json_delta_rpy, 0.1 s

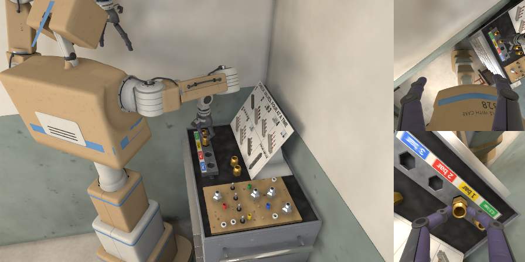R 378 -295 75, 0 0 -100, 34 94 0, 23, tips 0 -20 146, 0 19 146. L 296 60 535, 0 0 -100, 0 -100 0, 126, tips 0 75 146, 0 -74 147. Base. Camera -552 -729 941, 69 36 -63, 42 -91 -6

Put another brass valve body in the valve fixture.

{"right": {"position": {"x": -0.4, "y": 0.0, "z": -1.1}, "grip": 0.06}}
